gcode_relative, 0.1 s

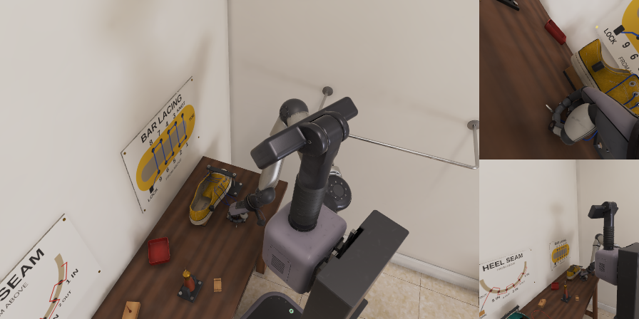R 347 -72 -3, 0 0 -100, 81 59 0, 0, tips 15 33 90, 16 44 91, 6 37 54, -8 34 49. Base. Camera -161 426 1098, 48 -49 -73, -71 -71 0

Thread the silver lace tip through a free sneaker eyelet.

G91 G1 X0.0 Y0.0 Z0.0 A0.0 B0.0 C0.0 S0.4
